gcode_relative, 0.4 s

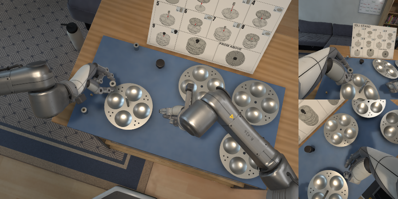R 559 -25 81, 2 77 -64, 24 -62 -74, 9, tips 17 41 132, 25 68 135, 4 65 134, -11 43 72. L 577 162 154, 16 -62 -77, -97 -26 0, 5, tips 16 -35 134, 17 -65 135, 7 -48 68, -11 -47 60. Base. Camera 314 -44 1039, 27 8 -96, 30 -95 0

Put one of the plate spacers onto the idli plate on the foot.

T1 G91 G1 X55.6 Y-69.0 Z7.7 A-3.0 B-1.2 C4.0 S16.3
T1 M100 (thumb) -0.1 -3.1 0.9
T1 M100 (middle) 1.2 1.2 1.0
T2 G91 G1 X-21.4 Y-47.7 Z22.7 A-0.3 B-0.3 C-3.6 S0.0
T2 M100 (thumb) 0.0 -2.2 -0.8
T2 M100 (index) 0.4 2.3 -0.4
